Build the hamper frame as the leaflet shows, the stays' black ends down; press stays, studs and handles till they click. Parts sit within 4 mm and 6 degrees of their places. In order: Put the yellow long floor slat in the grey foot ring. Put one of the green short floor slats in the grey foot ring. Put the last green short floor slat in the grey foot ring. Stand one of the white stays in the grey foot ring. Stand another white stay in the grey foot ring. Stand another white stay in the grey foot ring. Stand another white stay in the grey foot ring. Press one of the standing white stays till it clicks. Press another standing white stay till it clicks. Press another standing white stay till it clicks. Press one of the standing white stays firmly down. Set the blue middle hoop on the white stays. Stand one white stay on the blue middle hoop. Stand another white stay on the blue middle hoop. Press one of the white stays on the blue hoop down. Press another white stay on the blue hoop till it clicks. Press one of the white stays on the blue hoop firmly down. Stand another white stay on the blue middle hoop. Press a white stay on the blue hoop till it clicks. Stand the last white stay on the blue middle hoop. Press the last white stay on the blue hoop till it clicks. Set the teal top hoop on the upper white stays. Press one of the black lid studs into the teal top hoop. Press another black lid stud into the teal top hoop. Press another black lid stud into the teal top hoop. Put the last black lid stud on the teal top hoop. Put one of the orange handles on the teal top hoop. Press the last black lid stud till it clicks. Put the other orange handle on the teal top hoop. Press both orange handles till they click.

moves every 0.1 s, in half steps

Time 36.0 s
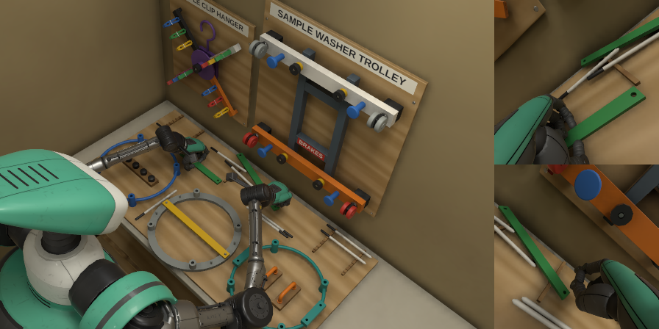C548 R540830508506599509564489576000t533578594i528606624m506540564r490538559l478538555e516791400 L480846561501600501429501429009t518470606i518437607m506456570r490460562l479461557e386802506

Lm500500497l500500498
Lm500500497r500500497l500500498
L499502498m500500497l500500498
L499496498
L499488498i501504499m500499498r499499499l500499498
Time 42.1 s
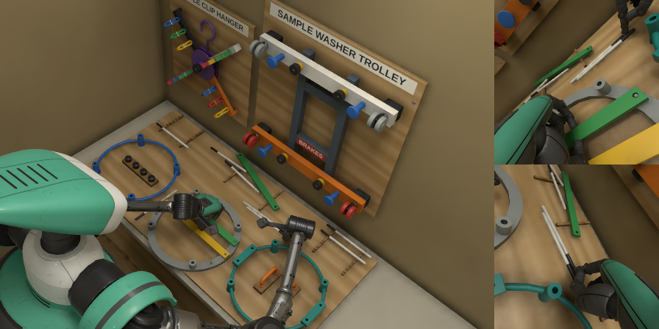C548 R552839478498599487518513598000t533578594i528606624m506540564r490538559l478538555e524788381 L494841498498600509433505426009t517470607i518437608m507455563r490457556l478458551e395813492

R487500513e502496509
R482500516
R484500515i501504497
R484500518i501504497
R484500518i501504497
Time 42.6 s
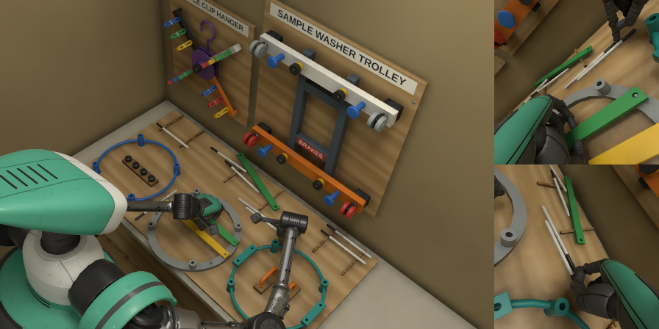C548 R547839482498599487517513598000t533578594i528606624m506540564r490538559l478538555e523788383 L494841498498600509433505426009t517470607i518437608m507455563r490457556l478458551e395813492

R484500515i501504497
R484500515i501504497
R484500515i501504497
R486498514
R493490508i500504497
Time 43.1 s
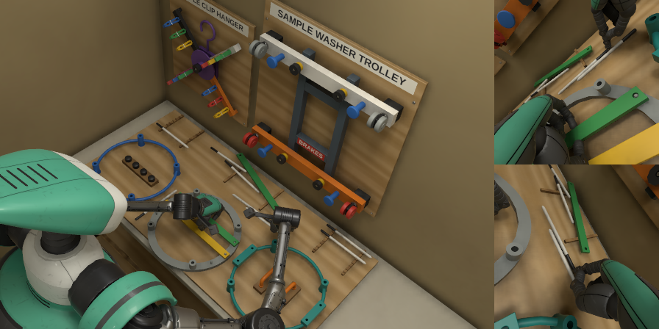C548 R543839486498599487517513598000t533578594i528606624m506540564r490538559l478538555e522788386 L494841498498600509433505426009t517470607i518437608m507455563r490457556l478458551e395813492

R503480500i500504497
R505464496i500504497
R503452498i501504497
R500454500i501504497
R501464502i501504497
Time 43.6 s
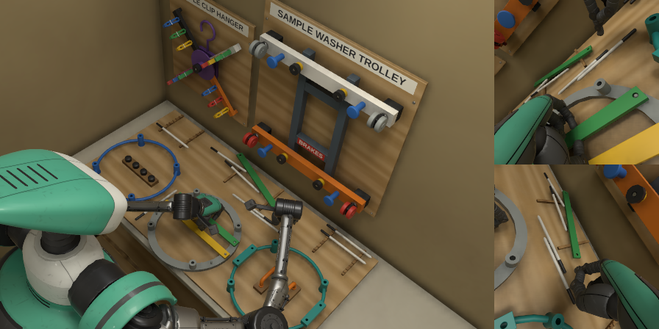C548 R543829485498599488517513598000t533578594i528606624m506540564r490538559l478538555e524785386 L494841498498600509433505426009t517470607i518437608m507455563r490457556l478458551e395813492

R501480502i500504497
R501492502i500504497
Ri500504498 Lt504489495
hold
Ri501504498
Rt500494508i500503498m500499504
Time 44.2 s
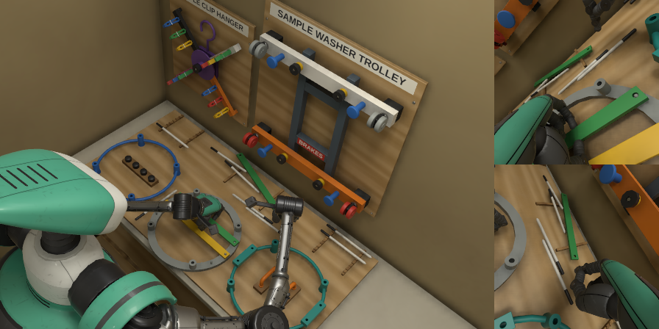C548 R543827485498599487517513598000t533578594i528606624m506540564r490538559l478538555e524784386 L494841498498600509433505426009t518470607i518437608m507455563r490457556l478458551e395813492

Rt497472524i498502499m500499522r500500501
Rt490441531i497501500m500526552r500500502l501500501
Rt487425521i497501500m500559554r500501505l501500502
Rt486437505m501558535l501501504
Rt491463496m501543509
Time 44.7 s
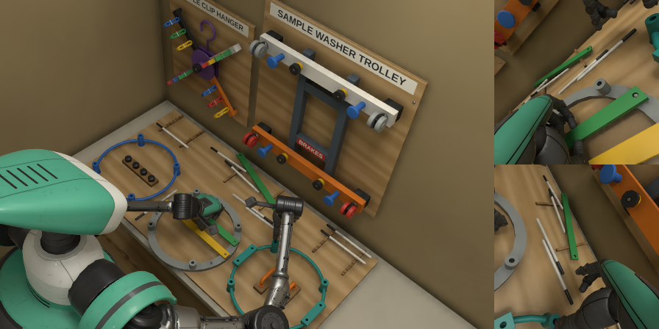C548 R543827485498599487517513598079t520503627i524606624m506588625r490538563l479538557e524784386 L494841498498600509433505426009t518470607i518437608m507455563r490457556l478458551e395813492

Rt495485496i499500500m501519500r500501501
Rr500501501
Rr500501501l500501501
Rt500509502i500495501m500495500r500501502 Lt502494498i501507497
Rt500515502i500489501m500489500 Lt500499500i500501500
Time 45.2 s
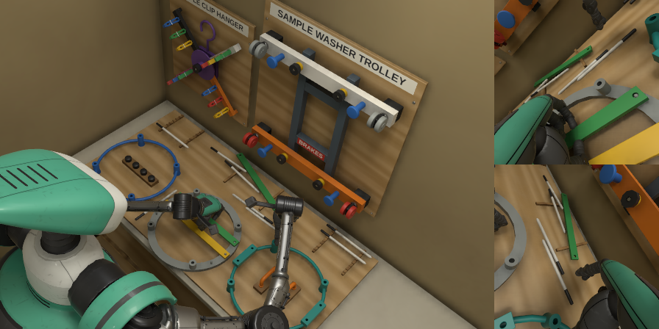C548 R543827485498599487517513598094t515493624i523601626m506603626r490540566l478539560e524784386 L494841498498600509433505426009t518470607i518437608m507455563r490457556l478458551e395813492

Rt500516501i500489500m500489500 Lt500501500i500499500
Rt500511500i500493499m500489500 Lt500502500i500498500
Rt500509499i500492499m500488499 Lt501503500i500498499
Rt500511500i500488500m500488500 Lt501504501i500498500
Rt500513500i500488500m500488500 Lt501505501i500497500
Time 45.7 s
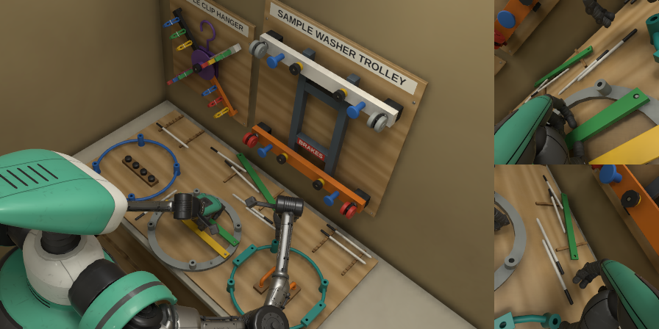C548 R543827485498599487517513598056t515513624i523584625m506584625r490540566l478539560e524784386 L494841498498600509434505425012t517472606i518434608m507455563r490457556l478458551e396813492

Rt500511500i500488500m500488500
Rt500509500i500488500m500488500 Lt501505501
Rt500500499i500499500m500499500
Rt500507498i500496499m500496499r500500498l501500499
Rt500501500i500496500m500496500r500501500l501500500 Lt501505502
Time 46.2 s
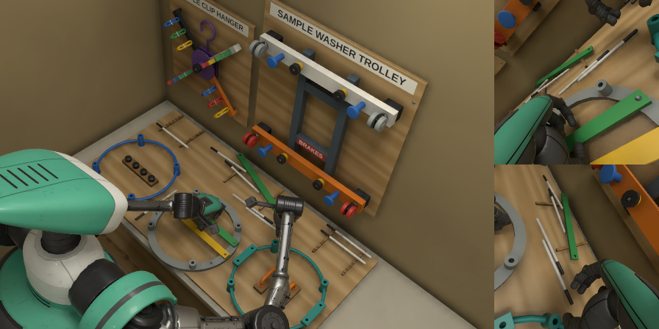C548 R543827485498599487517513598034t515524623i523573625m506573625r490540565l479539559e524784386 L494841498498600509434505425015t517474606i518432608m507455563r490457556l478458551e396813492

Rt500502501i500496500m500495500
Rt500498501i500501500m500500501r500500501
Rt500509499i500497500m500496499r500500499l500500499 Lt501505502
Rt500501500i500499500m500499500r500499500l500499500
Rt500505499i500497500m500497499
R500498500t500497500i501500500m500501500r500500501l500500501 Lt501506502
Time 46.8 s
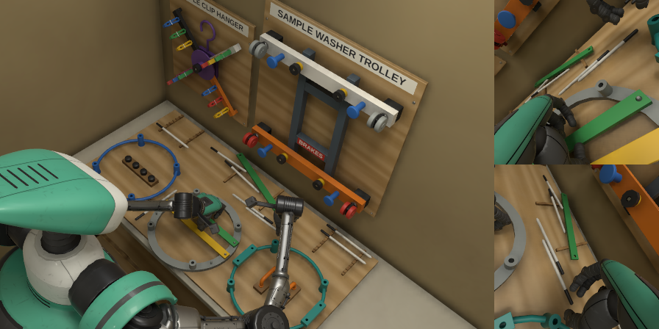C548 R543827485498599487517513598026t515527624i523569625m506568625r490540566l479539560e524784386 L494841499498600509434505425015t517474606i518432608m507455563r490457556l478458551e396813492

R497490505 L496504495
R487476515500504500500t500497501 L497490492
R478456527504508502500 L496476498t500504502
R472432535509514505500i499500500 L493462511500502500500t500499500m500501502r500501502l500501501
R485444530515522509500e503486510 L479458532494506502500t499495499i499500500m500501506r500502504
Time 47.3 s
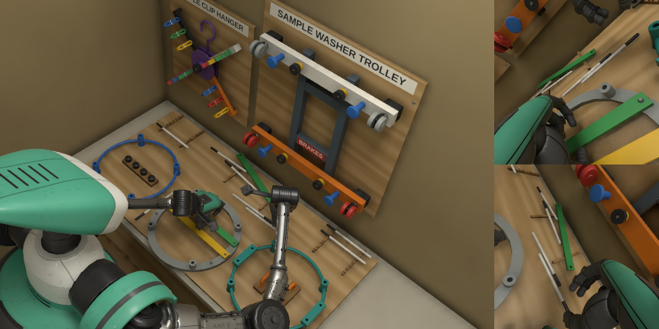C548 R539817491495599491523510597029t515525625i524569625m506569625r490540566l479539560e524782390 L493836499497600509433505426020t518479608i518432608m507455563r490457557l478459551e396812493

R519498508516530510500 L461460561490510503500t499495498r500502506l501502505
R546548497516540508500 L449464584487514503500m500500506l501501503
R546578507513546500500 L442468591487516500500m500500506r500500503e435472546
R531578529507548492500 L440468593489518499500r500500502l500500502e429468543
R506562556504550486500 L439468594492518496500r500500502
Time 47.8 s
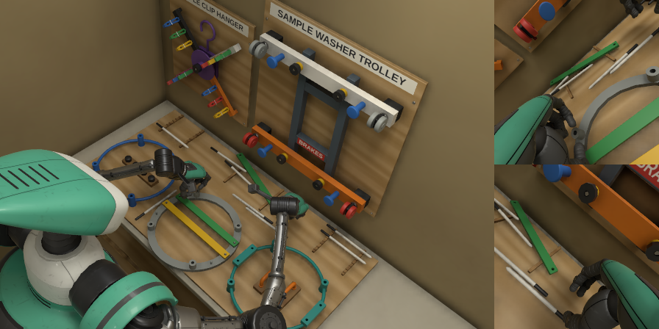C548 R547828495491599506557500582029t515525625i523569625m506569625r490540566l479539560e522788389 L480827520496600499424496435015t517474606i517432608m507456573r490459563l479460556e381806503

R483540579504550482500 L436466593495520491500
R466520596502548480500 L434468590502522486500m500500501r500500502l500500502
R455500601502544480500 L437470588508524481500r500501501
R451488600504538482500 L437474585513526477500r500501501l500500502
R457490582503528485500 L444478574516524478500
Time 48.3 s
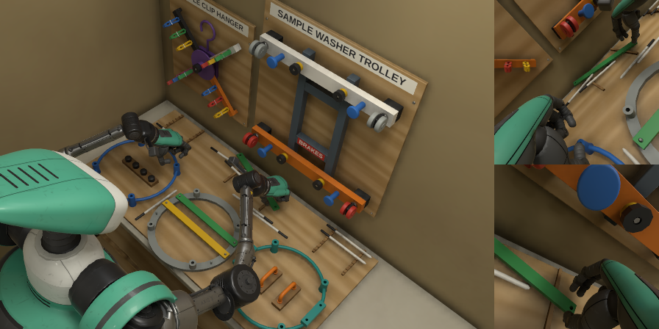C548 R539833520508599508585488552029t515525625i523569625m506569625r490540566l479539560e507788417 L463819545510599502412510453015t517474606i517432608m507456574r490460566l478461559e359797507

R471504553501518489500 L458484556515518483500
R487512528 L473492537508512491500
L490498516
L500500503502500499500
hold
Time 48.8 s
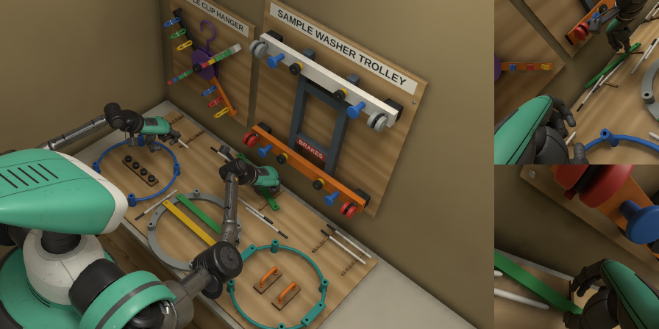C548 R536835527514599508588484545029t515525625i523569625m506569625r490540566l479539560e499785427 L457817554519598508410520463015t517474606i517432608m507456574r490460566l478461559e351793506

R500500500500502500500
R498500501
R498500501500500500500
hold
hold
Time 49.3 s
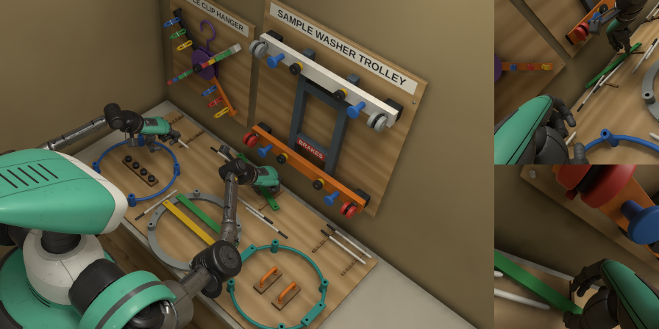C548 R536835528514599508588484544029t515525625i523569625m506569625r490540566l479539560e498785427 L457817554519598508410521462015t517474606i517432608m507456574r490460566l478461559e351794506

R500500497 L500500497
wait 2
L500500500
hold
R500500500
R501510502e502492503
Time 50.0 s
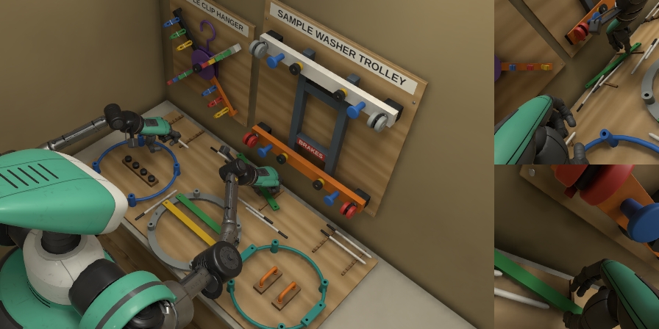C548 R536835527513599508588484545029t515525625i523569625m506569625r490540566l479539560e499785427 L457817554519598508410521462015t517474606i517432608m507456574r490460566l478461559e351794506

R504522502e501488507
R506528501e496490508
R504526502e495490509
R503516500
hold
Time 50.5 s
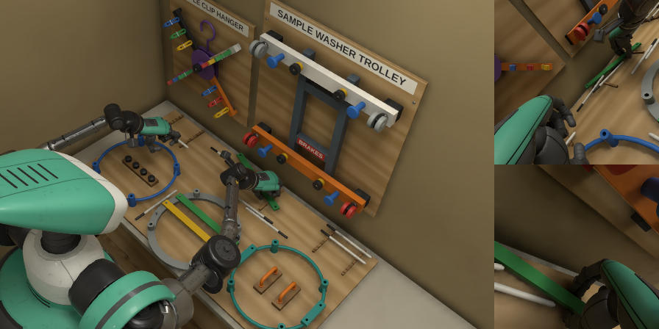C548 R536841528513599508588484545029t515525625i523569625m506569625r490540566l479539560e498782429 L457817554519598508410521462015t517474606i517432608m507456574r490460566l478461559e351794506

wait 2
Rt500506500i500496500m500496501
hold
Rt500506500i500496500m500495500
R500504500t500505500i500495500m500494500
Rt500500499i501500500
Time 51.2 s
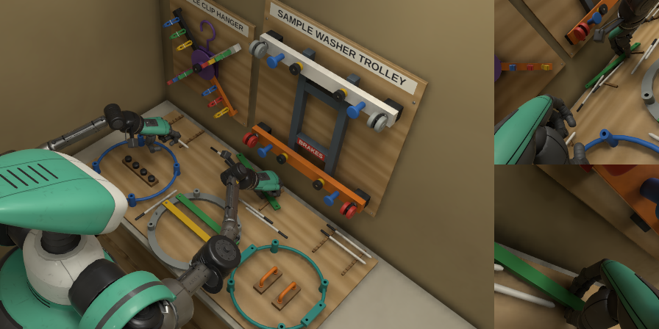C548 R537841528514599508588484545020t515530625i523565626m507566626r490540566l479539560e498782429 L457817554519598508410521462015t517474606i517432608m507456574r490460566l478461559e351794506

Rt500502500i500499500m500496500
Rt501510498i499496499m499496498r500500499l500500499
Rt502518495i499492498m499492496r500500497l500500497
Rt502523492i499489497m499489495l501500497
Rt502521492i499488496m500488495r500500497
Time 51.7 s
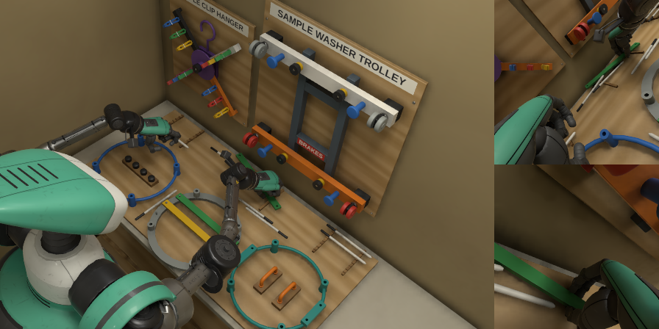C548 R537841528514599508588484545018t515532625i524565626m506565625r490540564l479539558e498782429 L457817554519598508410521462015t517474606i517432608m507456574r490460566l478461559e351794506

Rr500500497l501501497
Ri498488496r500500497
Rr500500497l500500498
Rr500500497l500500498
hold
R499494498r500501497l500501498 L511502501497500500500t501495500i501505500
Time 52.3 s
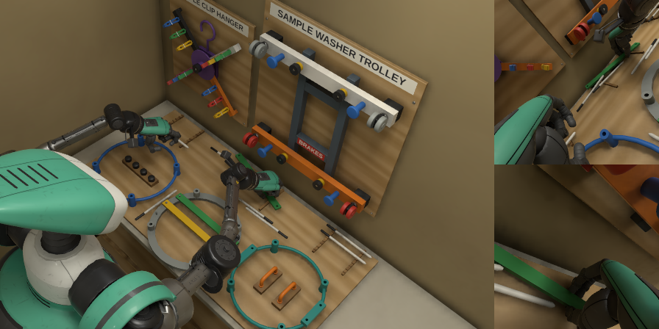C548 R537841528514599508588484545017t515533624i524564625m507565625r491540559l479540553e498782429 L457817554519598508410521462015t517474606i517432608m507456574r490460566l478461559e351794506

R498476497 L534506501494498499500t500497499i500503498m500500499
R487462487e534494476 L559512504488494497500t500499500i500502499m499500500
R464464464500496500500t503521492m499489496r499501499l500501499e553506451 L583520511479490496500t500501500i500502500
R442472439500494500500e560522430 L600526511476488496500t500497499i501506499m500500499r500500498l501500499
R427478423501492502500e555526421 L607530500478486497500t500498500i500501500m501500500r499500500l501500500
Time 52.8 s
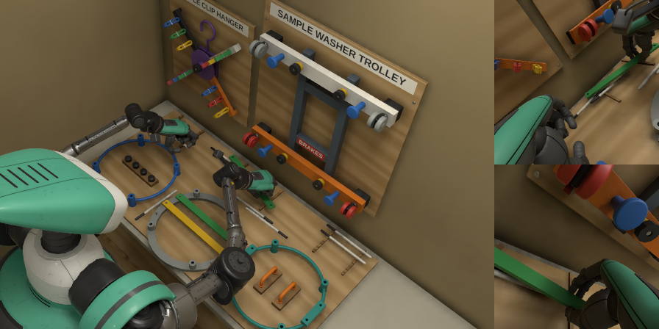C548 R529833521514599509587484546017t515532624i524564625m507564625r490541557l478542552e508784419 L474822555521598495413516454009t517471606i518437607m506457574r490460565l479461559e370799508

R419478413501490502500r500502499l500500499e546524423 L604534484480484500500t501496499i501503499m500500499r500500499
R414476410501488502500e537518428 L601532467485482504500t500500501i499498501m500500501r500500501
R411476410498484501500e531514433 L594530449491480507500
R412474411498478501500e528508435 L587526436496478508500
R416478413498476501500e523506439 L582524426499478508500
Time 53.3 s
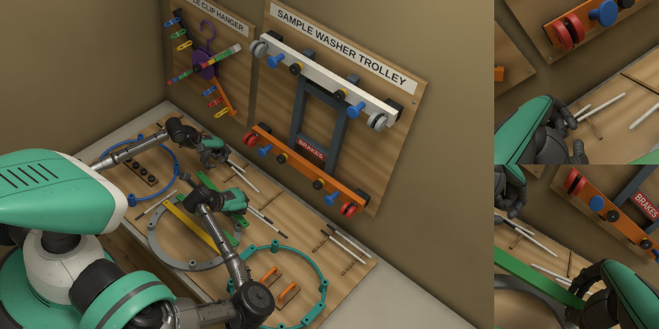C548 R507826497513598512580482558017t516532624i524564625m507564625r490543556l478542551e518788399 L501830544518597486421506439007t517469607i518437608m506457574r490460566l479461559e395801505

R422490417497478502500e516506446 L575522418500480510500
R423504418495482504500e509510457 L569522413503482510500
R419518416494492502500e498520468 L563522412505484509500
R429528426e491526479 L552528426503488508500
R453538453e490522485 L531532452502492503500
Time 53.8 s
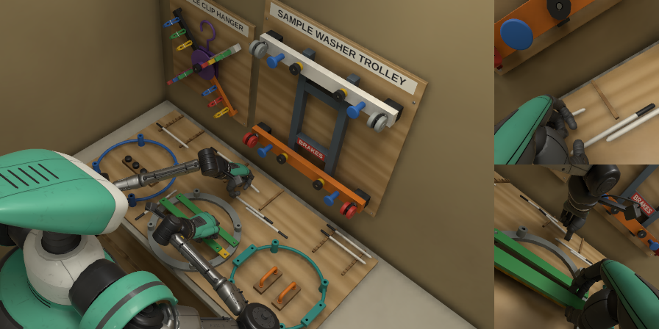C548 R486828475510599512572484567017t516532624i524564625m507564625r490543556l478542551e520792388 L519836522512599490431501427008t517469607i518437608m506456574r490460566l479461559e412803495

R474536477 L513530477
L505516493
R497504500
R500500500m499491497
hold
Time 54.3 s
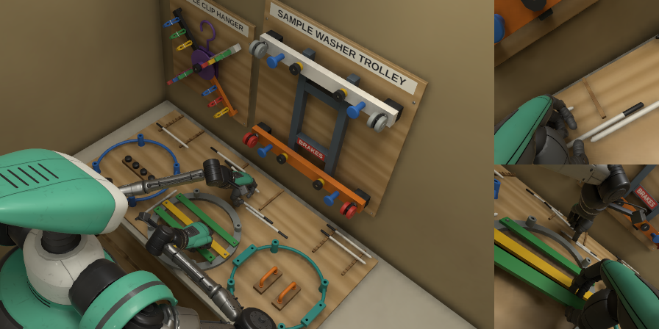C548 R483833472510599511573485567017t516532624i524564625m507564625r490543556l478542551e519794387 L521840519512599491432501426008t517469607i518437608m506456574r490460566l479461559e414804493

L499498498
R500500500 L499500498
R500506500504498502500 L500510500
R500514500507496502500 L502520499
R499510498 L503524498
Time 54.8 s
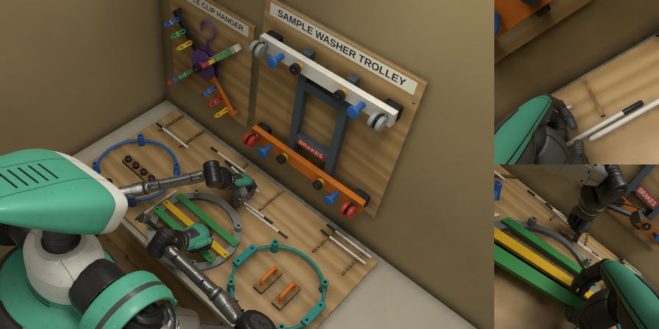C548 R483834473509599513572484568017t516532624i524564625m506564625r490543556l478542551e519795385 L521843519512599491432501427008t517469607i518437608m506457574r490460566l479461559e414804493

R499504498 L503524498
R498506501501500502500 L502516499
R500510500
R500512500
R501512502
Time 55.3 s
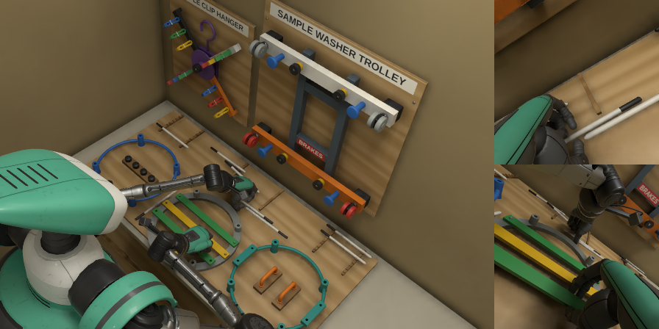C548 R483837472508599514572484568017t516532624i524564625m506564625r490543556l478542551e518795384 L522845519512599491432502427008t517469606i518437608m506457574r490460566l479461559e414805492

R500508500
R500504500
hold
hold
R500504500t501521493i498488496
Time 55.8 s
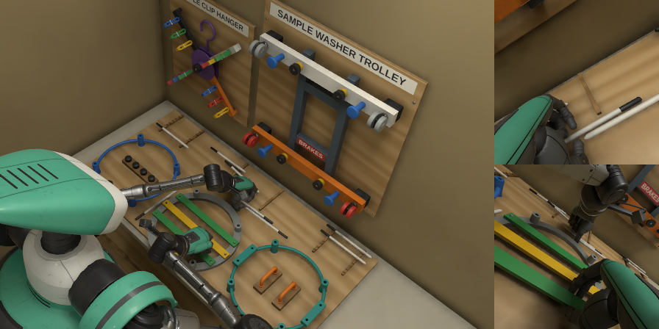C548 R483838472508599514572484568017t515532624i524564625m506564625r490543556l478542551e518796384 L522845519512599491432502427008t517469606i518437608m506457574r490460566l479461559e414805492

R500506500
hold
R500502500
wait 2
Lt500497500i500503500
Lt500495500i500505500
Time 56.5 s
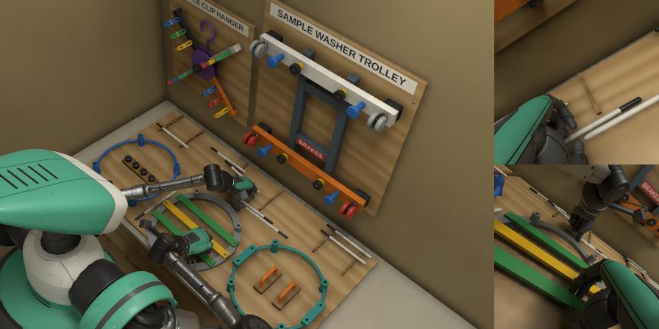C548 R483839472508599514572484568017t515532624i524564625m506564625r490543556l478542551e518796384 L522845519512599491432502427007t517469606i518437608m506457574r490460566l479461559e414805492

hold
Li500505500
Li500505500
Lt500498500i500505500
Lt500498500i500505500
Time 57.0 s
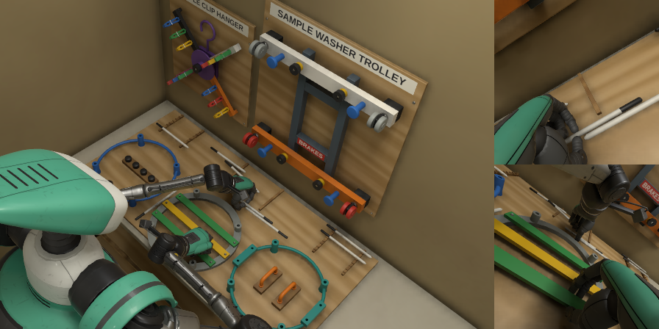C548 R483839472508599514572484568017t515532624i524564625m506564625r490543556l478542551e518796384 L522845519512599491432502427000t517464606i519444608m506457574r490460566l479461559e414805492

Lt500502500i500501500
Lt500500499i500502499m500500499r500500499
Lt501498498i501503498m500500497r500500497l500500497
hold
Lt500497499m500500497r500500497
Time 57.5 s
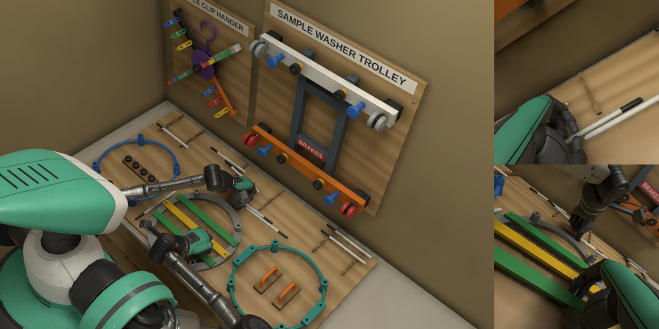C548 R483839472508599514572484568017t515532624i524564625m506564625r490543556l478542551e518796384 L522846519512599491432502427000t518464605i519446607m506456572r490460563l479461557e414805492

Li500503499m500500497r500500497l500500498
Lm500500497l501499498
Lm500500497r500500497l501499498
Lt500497499m500500497l500499498
L499496498m500500497r500499498l500500498
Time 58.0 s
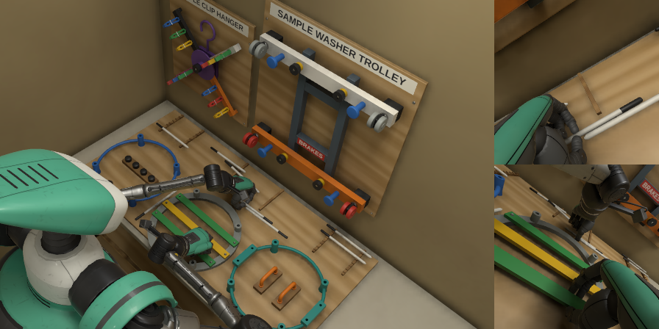C548 R483839472508599514572484568017t515532624i524564625m506564625r490543556l478542551e518796384 L522846519512599491432502427000t518464605i519446607m507456567r490460559l479460554e414805492

L500488500
L500484500
L500482500m500499499r499499499l500499499
L500482500
L500484500
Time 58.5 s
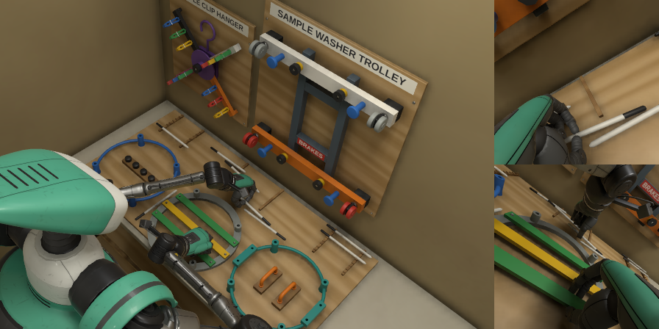C548 R483839472508599514572484568017t515532624i524564625m506564625r490543556l478542551e518796384 L522842519512599491432502427000t517464605i519446607m507456565r490459558l478459552e414804492

L500490500
hold
hold
L500500500
hold
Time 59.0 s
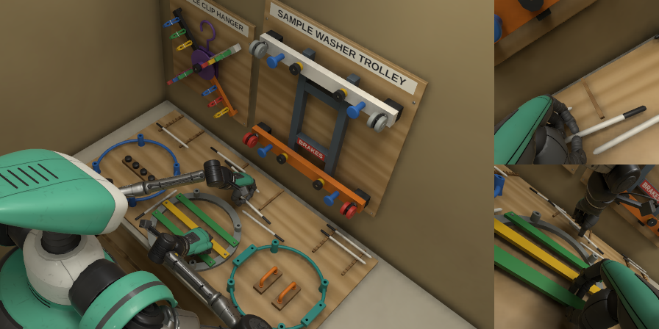C548 R483839472508599514572484568017t515532624i524564625m506564625r490543556l478542551e518796384 L522841519512599491432501427000t517464605i519446607m507455565r490458558l478459552e414804493

hold
hold
hold
Rt503521493i498487496
L500492500t501494498i501505497r500499500
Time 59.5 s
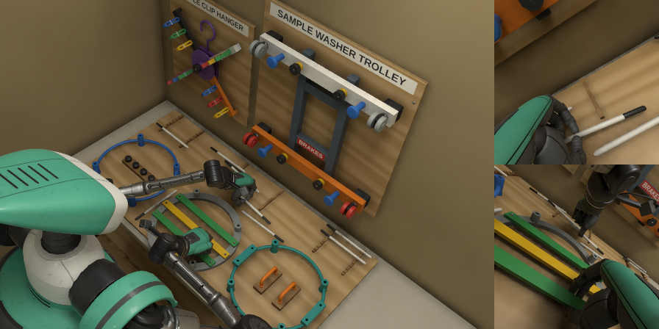C548 R483839473508599514572484568017t515532624i523564625m506564625r490543556l478542551e518796384 L522841519512599491432501427000t517464605i519446607m507455565r490458558l478459552e414804493

L500476500t502491496i502509495
L500462500t502489495i502511494r500499499
L500460500m500500499
L500468500t501491496i500509495m500500498r500499498l500500499
L500482500t500495498i499505497
